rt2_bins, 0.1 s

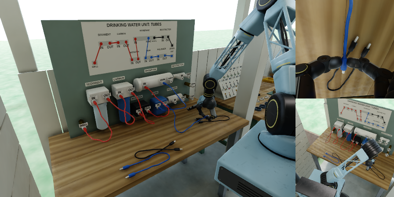R 531 -310 52, 8 -13 -99, 99 -12 10, 8, tips 0 -18 157, 30 128 154, 0 13 159, -30 124 158. Base. Camera 8 627 636, 71 -58 -39, -64 -76 -3

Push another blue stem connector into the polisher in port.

0 140 129 129 128 122 153 255 128 128 128 128 128 128 128 128 128 128 128 128 128 128 128
